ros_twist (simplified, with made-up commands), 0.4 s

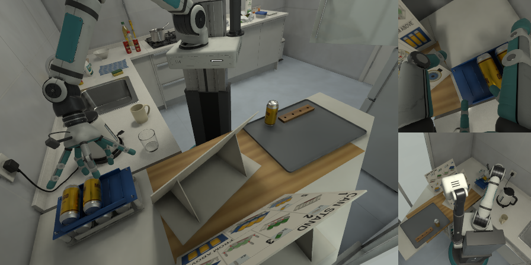R 713 -154 216, 44 32 -84, -51 -68 -53, 116, tips 0 -66 146, 111 -36 131, 39 53 147, -38 53 147, -113 -37 129. Camera 942 301 637, -69 -28 -67, -26 96 -13

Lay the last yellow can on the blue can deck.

twist: {linear: {x: -0.121, y: 0.197, z: 0.070}, angular: {x: 0.07, y: 0.06, z: 0.48}}
gripper: {position: 0.116}
thumb: {thumb_x: 0.000, thumb_y: 0.000, thumb_z: 0.000}
index: {index_x: 0.000, index_y: 0.000, index_z: 0.000}
middle: {middle_x: 0.000, middle_y: 0.000, middle_z: 0.000}
ring: {ring_x: 0.000, ring_y: 0.000, ring_z: 0.000}
little: {little_x: 0.000, little_y: 0.000, little_z: 0.000}
